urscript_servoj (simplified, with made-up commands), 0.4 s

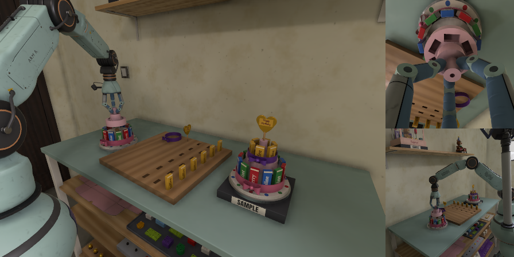R joints -31 38 75 -3 63 35, 508 306 1039, 0 0 -100, 100 -6 0, 16, tips 0 -14 145, 16 9 146, -13 7 145. Torso joints 311. Base. Camera -73 -555 1286, 79 51 -34, 55 -84 0
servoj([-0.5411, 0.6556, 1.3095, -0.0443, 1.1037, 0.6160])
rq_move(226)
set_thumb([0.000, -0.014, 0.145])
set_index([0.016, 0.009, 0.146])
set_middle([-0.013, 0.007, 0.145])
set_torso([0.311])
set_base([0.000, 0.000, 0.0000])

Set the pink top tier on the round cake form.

servoj([-0.5352, 0.6468, 1.3682, -0.0362, 1.0313, 0.5118])
rq_move(253)
set_thumb([0.000, 0.004, 0.135])
set_index([-0.007, -0.006, 0.130])
set_middle([0.010, -0.005, 0.129])
